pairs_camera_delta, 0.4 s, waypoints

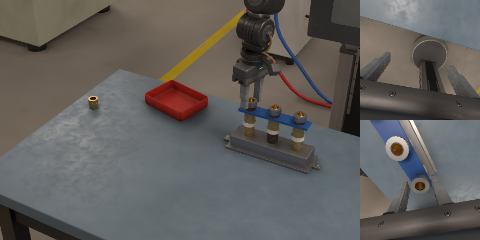R 191 -53 1613, 1 83 55, -71 40 -58, 43. L 648 -144 1533, 1 83 55, -89 -25 39, 110. Base. Camera 1851, -1 -83 -55

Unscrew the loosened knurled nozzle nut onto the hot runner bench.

R: position x=+0 y=+0 z=+0 rotation rx=+0.5 ry=+45.5 rz=+30.1 | L: position x=+0 y=+0 z=+0 | base forward=+0 left=+0 turn_left=+0.0
